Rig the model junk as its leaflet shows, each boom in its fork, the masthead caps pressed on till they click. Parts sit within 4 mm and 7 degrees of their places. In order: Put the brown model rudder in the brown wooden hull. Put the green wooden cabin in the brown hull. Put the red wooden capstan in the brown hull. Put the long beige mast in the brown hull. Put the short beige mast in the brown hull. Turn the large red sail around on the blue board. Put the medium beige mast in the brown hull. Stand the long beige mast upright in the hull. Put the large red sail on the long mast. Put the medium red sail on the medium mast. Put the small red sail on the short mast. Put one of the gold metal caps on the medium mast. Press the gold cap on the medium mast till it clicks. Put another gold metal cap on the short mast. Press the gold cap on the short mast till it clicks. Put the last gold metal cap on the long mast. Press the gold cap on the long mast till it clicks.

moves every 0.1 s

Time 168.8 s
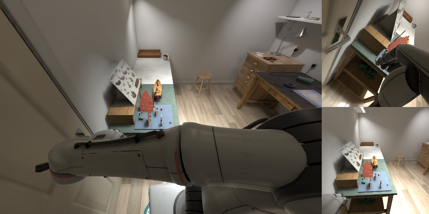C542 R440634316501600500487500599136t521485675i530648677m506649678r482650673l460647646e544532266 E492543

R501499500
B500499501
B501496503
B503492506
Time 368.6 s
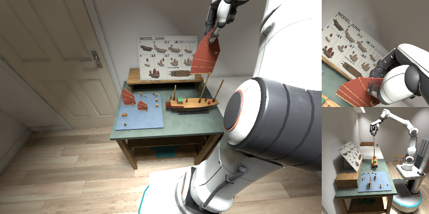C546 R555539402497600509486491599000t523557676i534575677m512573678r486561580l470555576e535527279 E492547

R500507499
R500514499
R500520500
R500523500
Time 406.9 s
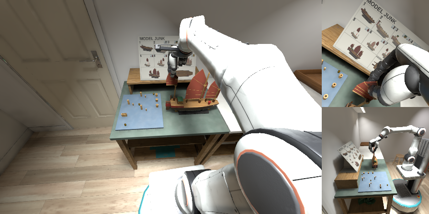C546 R514585405496599510494490599000t521556676i533573678m508573677r486560580l471555575e533527262 E492547

R501504500
R501505500
R501504499
hold
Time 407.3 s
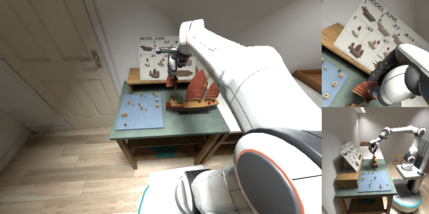C546 R514587404496599510494490599000t521556676i533573678m508573677r486560580l471555575e533527262 E492547

hold
hold
R500506500
R500514500
R500517500
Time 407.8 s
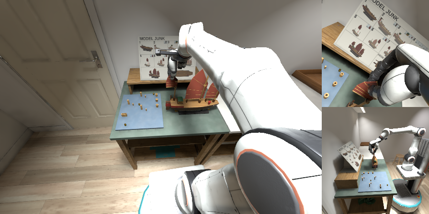C545 R514590405496599510494490599000t521556676i533573678m508573677r486560580l471555575e533527262 E492547

R501514500
R501507499
R500502499
hold
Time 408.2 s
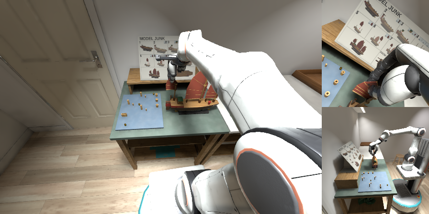C546 R514594404496599510494490599000t521556676i533573678m508573677r486560580l471555575e533527262 E492547

hold
R501502499
R501505499
R501505499
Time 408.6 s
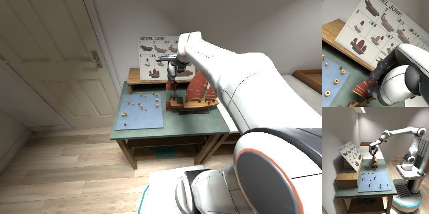C546 R514596404496599510494490599000t521556676i533573678m508573677r486560580l471555575e533527262 E492547

R501505500
R500505500
R500504499
R501504499500500499500
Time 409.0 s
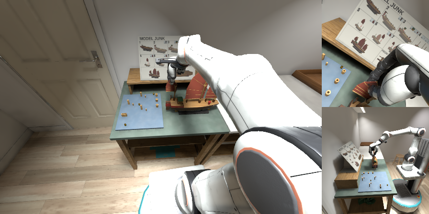C546 R514598404497599510494490599000t521556676i533573678m508573677r486560580l471555575e533527263 E492547

R501504500
hold
hold
R500497499
